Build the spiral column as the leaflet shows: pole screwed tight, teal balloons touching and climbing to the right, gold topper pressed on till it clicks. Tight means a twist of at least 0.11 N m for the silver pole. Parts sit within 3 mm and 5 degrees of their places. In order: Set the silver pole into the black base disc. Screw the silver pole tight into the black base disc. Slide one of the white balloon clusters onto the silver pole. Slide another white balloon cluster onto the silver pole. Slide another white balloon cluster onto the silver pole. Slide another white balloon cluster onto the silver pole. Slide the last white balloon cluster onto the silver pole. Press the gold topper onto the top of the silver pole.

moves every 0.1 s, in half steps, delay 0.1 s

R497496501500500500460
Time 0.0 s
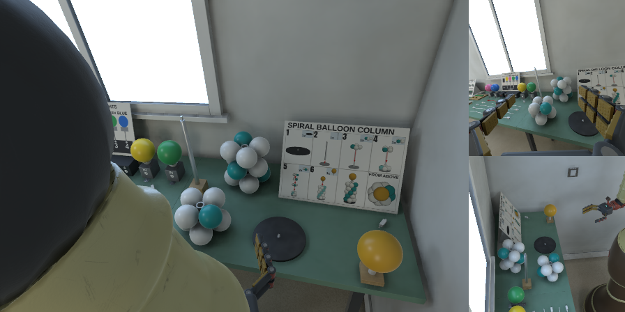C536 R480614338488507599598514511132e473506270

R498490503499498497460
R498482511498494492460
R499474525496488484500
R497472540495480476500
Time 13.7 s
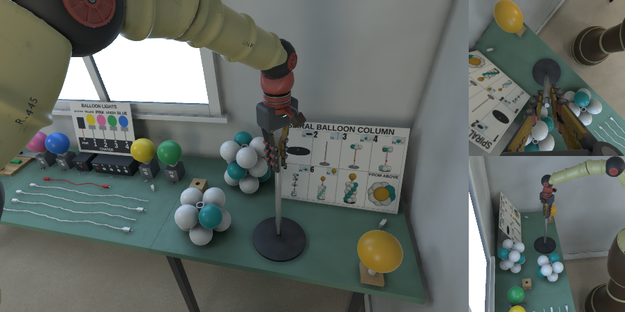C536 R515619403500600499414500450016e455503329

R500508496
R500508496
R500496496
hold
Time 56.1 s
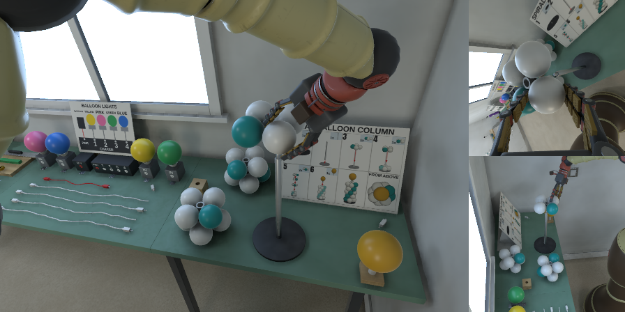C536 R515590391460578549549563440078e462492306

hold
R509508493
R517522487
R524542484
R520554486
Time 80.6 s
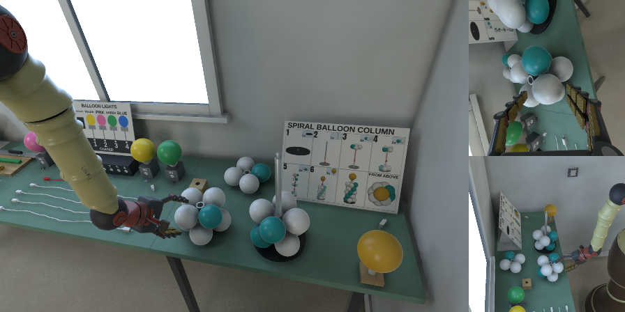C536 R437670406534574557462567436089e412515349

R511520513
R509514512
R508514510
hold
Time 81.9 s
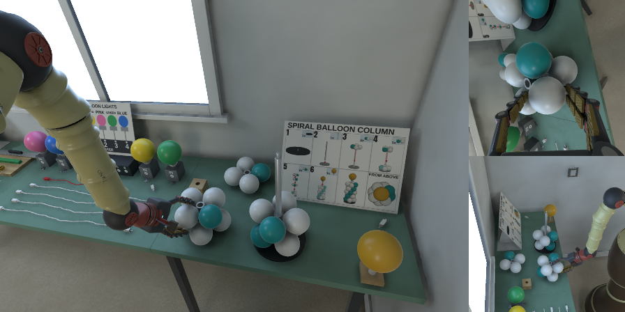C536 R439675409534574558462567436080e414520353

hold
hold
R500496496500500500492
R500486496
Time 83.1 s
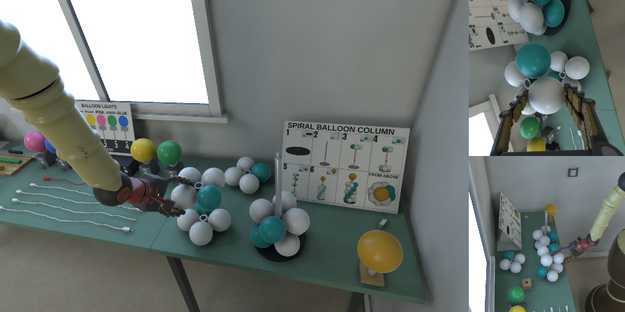C536 R443646409530574561456567440078e418495328

R544388501512506514500
R545390503512506512500
R545390506510506511500
R550396509509506508500
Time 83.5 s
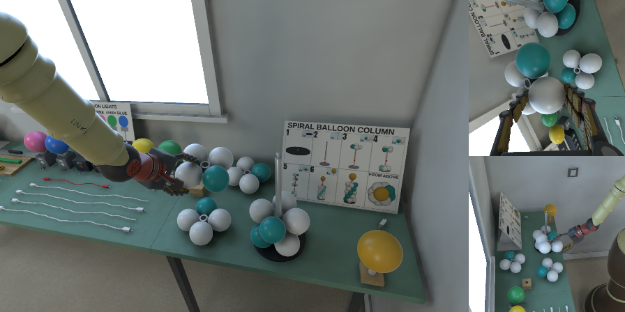C536 R452624410526571566447567448078e420485308

R558396512506506506500
R566402511503506502500
R571406510500506500500
R568424503497508498500
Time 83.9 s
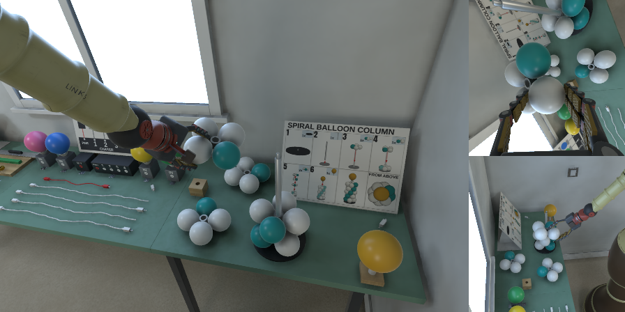C536 R463605413525570567443567452078e419481297

R554444500
R544462496496506495500
R542468492496506495500
R543466491496508495500
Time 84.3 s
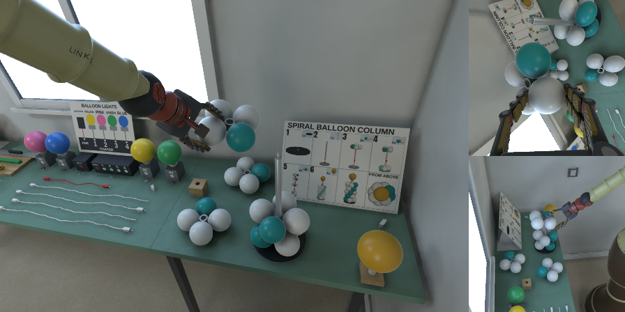C536 R473595414529571564442566452078e419479294

R552464482492512493500
R571462470488516488500
R580468459485520486500
R574478451485520486500
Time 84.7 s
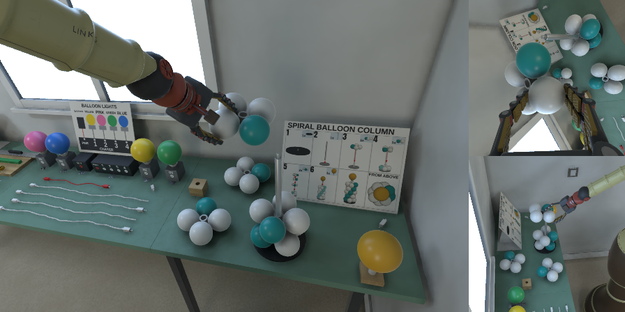C536 R485588410538573556442567453078e419482291

R558490450487518487500
R540496456488514488500
R525502466491512492500
R515504479494508494500
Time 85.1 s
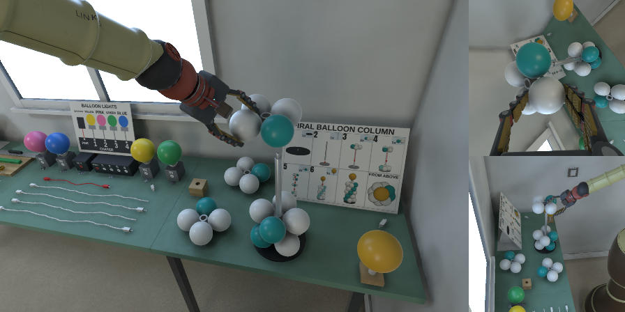C536 R496587402550574545442567453078e418484290

R508504486
R506502490498502499500
hold
hold
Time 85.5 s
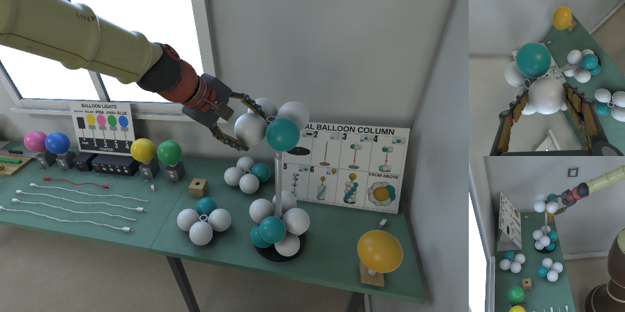C536 R498588399552574542442567454078e418485290

hold
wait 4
R505512491
R512528488
R515548486499500497500
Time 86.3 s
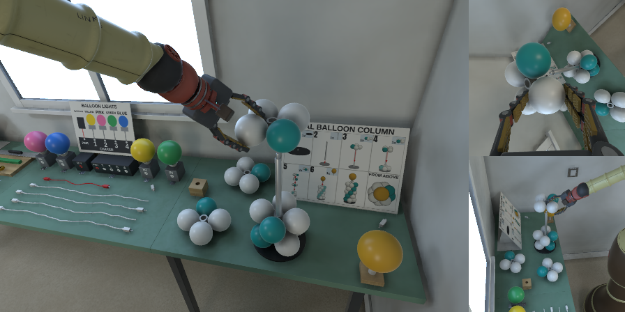C536 R498590399552575541442567453078e419486291

R513556489
R508560491
R501550494
R499538495
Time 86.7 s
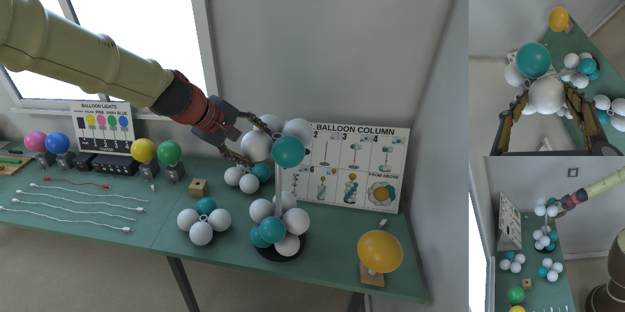C536 R501602398553574541442567453078e421492294

R499528495
R500522496
R502522497
R501522498
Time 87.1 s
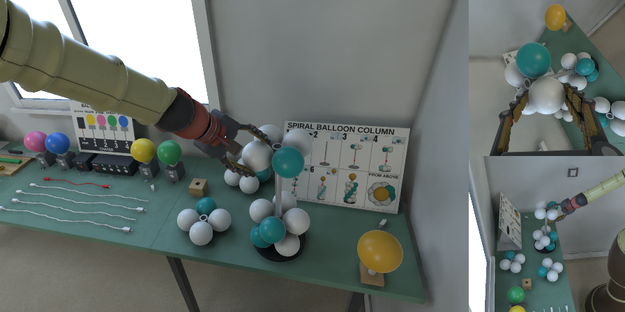C536 R500608397553574541442567453078e422495295

R499520497
R499510497500498500500
hold
hold
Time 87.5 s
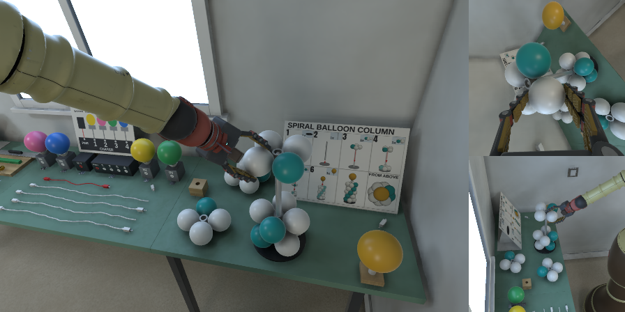C536 R500612398553574541443567453078e422497296

R500512496
R500530496
R500550496
R501556498
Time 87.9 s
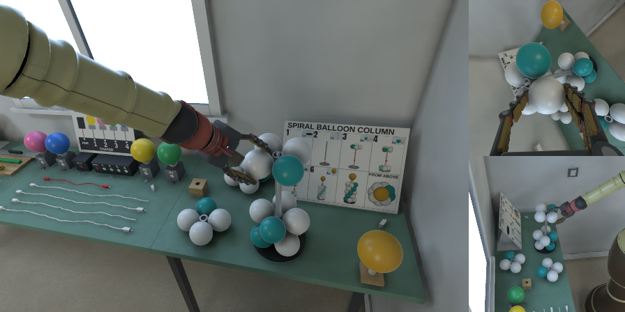C536 R500616397552574541443567453078e423501298

R500560496
R500556496
R500550496
R499546497
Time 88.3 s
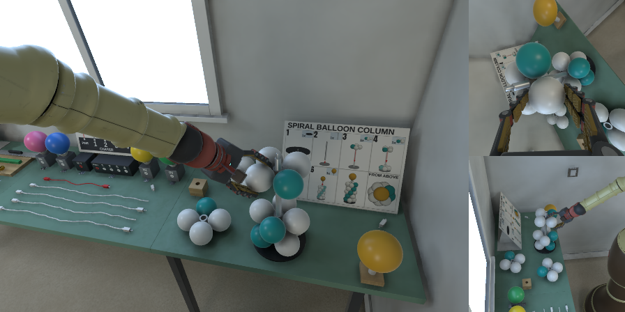C536 R501629397553574541443567453078e425510300

R499544497
R499540497
R500538496
R500536496e507528516
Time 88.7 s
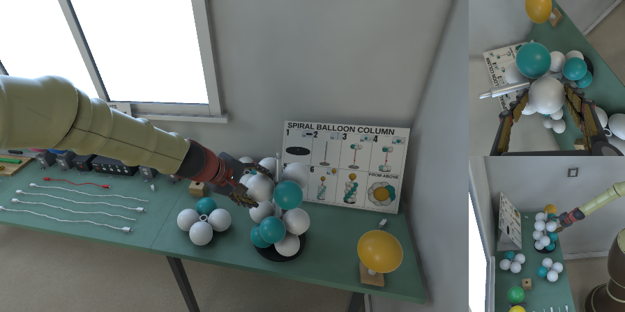C536 R501638398553574541443567453078e425518301

R500538496e513520522
R499538497
R499538497e512526519
R499538497
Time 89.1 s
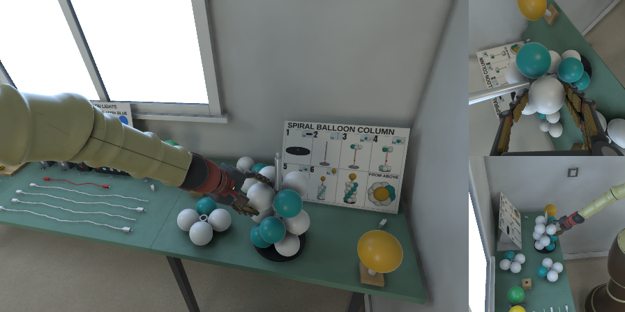C536 R501647398552574541443567453078e427522304

R500532496e510524518
R500526496e511518516
R500520496
R499520497
